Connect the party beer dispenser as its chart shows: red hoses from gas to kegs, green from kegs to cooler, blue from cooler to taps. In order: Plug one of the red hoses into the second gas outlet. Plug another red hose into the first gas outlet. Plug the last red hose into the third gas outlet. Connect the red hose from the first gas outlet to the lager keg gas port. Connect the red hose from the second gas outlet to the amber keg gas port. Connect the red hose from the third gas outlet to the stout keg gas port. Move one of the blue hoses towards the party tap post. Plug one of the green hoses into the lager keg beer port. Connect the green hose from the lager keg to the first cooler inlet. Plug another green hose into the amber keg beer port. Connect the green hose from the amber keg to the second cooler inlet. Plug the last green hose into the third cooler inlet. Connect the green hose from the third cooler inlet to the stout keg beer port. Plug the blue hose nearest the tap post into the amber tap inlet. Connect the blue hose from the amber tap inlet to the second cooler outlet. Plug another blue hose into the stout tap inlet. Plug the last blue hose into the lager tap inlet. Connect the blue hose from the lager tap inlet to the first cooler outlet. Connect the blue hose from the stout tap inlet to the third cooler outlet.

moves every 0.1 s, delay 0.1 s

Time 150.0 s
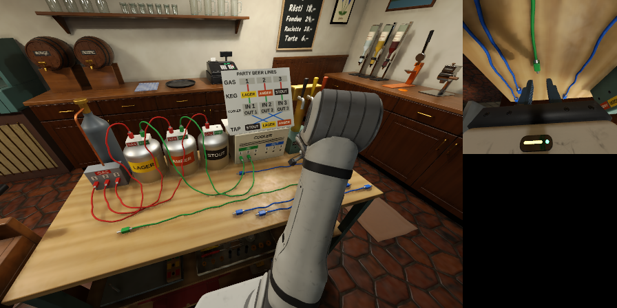C536 R603635394547587516468500595027e547531314

R501516498500501500500
R501521498
R501521499
R501519499
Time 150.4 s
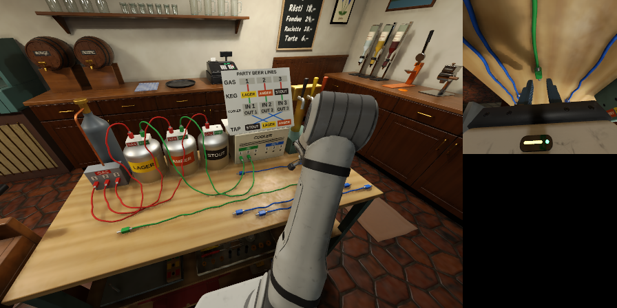C536 R604643393547587515469500595027e548533318

R500514499
R500511499
R500507500
R500504500
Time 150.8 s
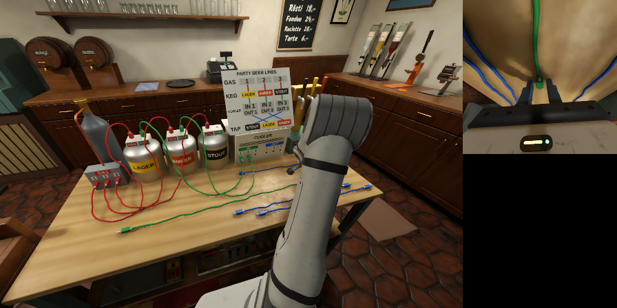C536 R604648393547587515469500595027e550535320

R500502500
hold
hold
R500501500500500500473
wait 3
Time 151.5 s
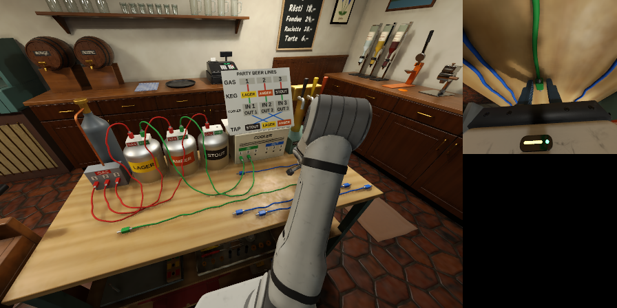C536 R604648393548586515469500595021e550535321

hold
hold
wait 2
R500498501
R499493501
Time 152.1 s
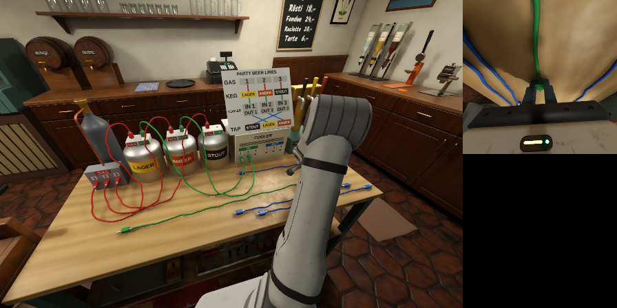C536 R604648393548586515469500595015e550535321

R499479500
R497465501500498500500
R490454504500488500500
R482449508500478500500
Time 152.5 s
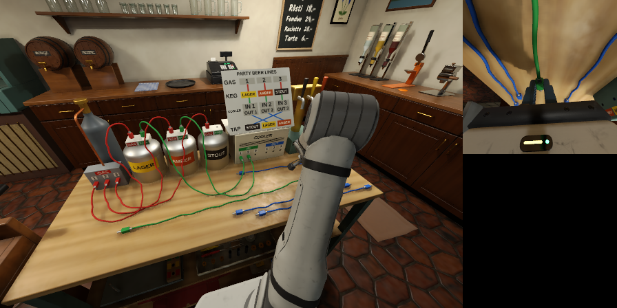C536 R602635394546587519462500593015e546530313

R473454510500473500500
R466464513500471500500
R459478515500469500500
R453489516500469500500
